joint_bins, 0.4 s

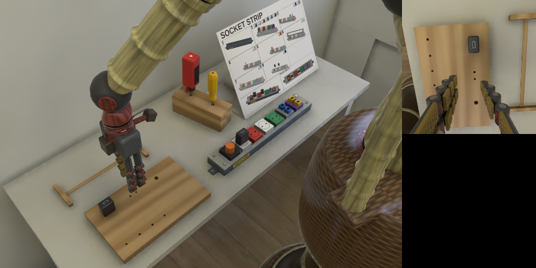R joints -61 30 33 78 -1 38 -44, 334 547 121, 0 0 -100, 96 26 0, 42. Torso joints 260. Base. Camera -268 649 879, 62 -31 -72, -44 -90 0

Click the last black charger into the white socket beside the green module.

117 157 115 95 127 145 142 81 128 128 128 128
